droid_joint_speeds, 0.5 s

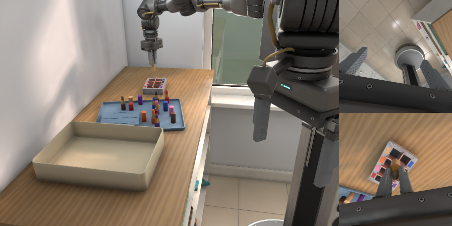R joints 80 77 -110 27 -73 26 -59, 266 -844 996, 0 1 -100, -97 -22 0, 15. L joints 132 35 -134 83 -78 35 129, 562 394 1259, 0 0 -100, 0 -100 0, 110. Torso joints 866. Base. Camera 868 658 1519, -37 -81 -46, -90 43 -3

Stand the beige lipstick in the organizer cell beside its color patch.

[-0.17, -0.06, -0.08, -0.03, 0.19, 0.18, 0.13, 0.92, 0.00, 0.00, 0.00, 0.00, 0.00, 0.00, 0.00, 0.00, 0.000, 0.000, 0.000, 0.000]
